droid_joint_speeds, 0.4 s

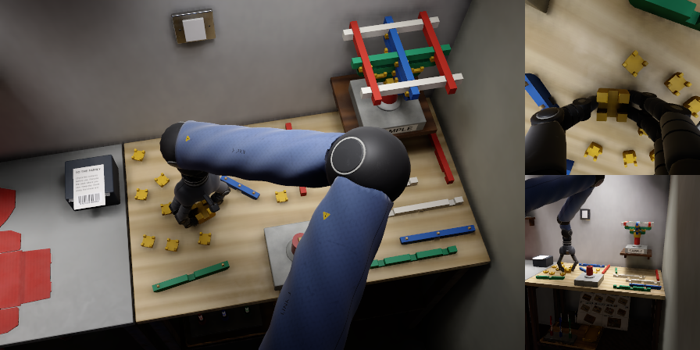R joints 115 10 -126 107 -53 16 45, 692 55 27, -1 2 -100, -75 66 2, 44, tips 0 -34 176, 15 32 178, -15 32 178. Torso joints 573. Base. Camera 169 -286 1343, 44 15 -88, 30 -95 -1

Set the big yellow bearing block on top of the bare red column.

[0.05, 0.03, 0.03, 0.02, -0.03, 0.05, 0.00, 0.81, 0.000, 0.000, 0.000, 0.000, 0.000, 0.000, 0.000, 0.000, 0.000, 0.000, 0.000, 0.000, 0.000]
